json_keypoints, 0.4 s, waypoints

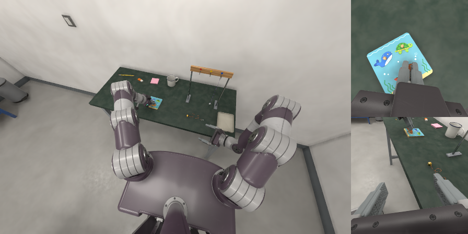R 364 -105 127, 42 78 -48, 91 -32 27, 94. L 592 340 44, 47 -38 -80, -73 -68 -11, 7. Camera 10 15 849, 51 11 -85, 21 -98 0
{"right": {"points": [314.0, -197.8, 184.2, 312.1, -86.4, 111.9, 415.6, -123.2, 142.3]}, "left": {"points": [535.6, 385.2, 139.3, 582.6, 330.9, 42.2, 602.0, 349.0, 45.1]}}

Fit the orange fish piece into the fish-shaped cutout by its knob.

{"right": {"points": [314.0, -198.6, 184.0, 312.1, -87.2, 111.7, 415.6, -123.9, 142.2]}, "left": {"points": [535.5, 383.7, 132.4, 585.2, 330.0, 36.7, 599.7, 343.6, 38.7]}}
